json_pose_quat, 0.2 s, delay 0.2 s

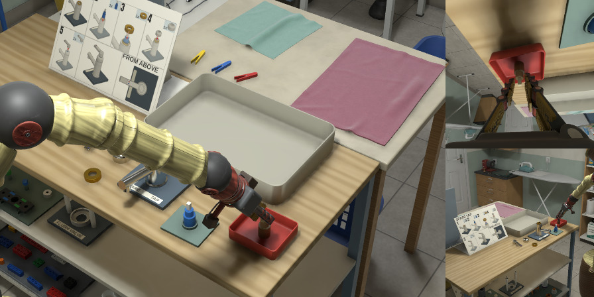R 663 -161 79, 56 1 -83, -2 100 0, 24. Camera -201 -964 1299, 51 55 -66, 73 -69 -1
{"arm": {"position": [0.663, -0.161, 0.079], "rotation": [0.292, -0.009, 0.956, 0.004], "gripper": 0.024}}

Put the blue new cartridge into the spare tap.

{"arm": {"position": [0.655, -0.150, 0.144], "rotation": [0.289, -0.015, 0.957, 0.006], "gripper": 0.028}}
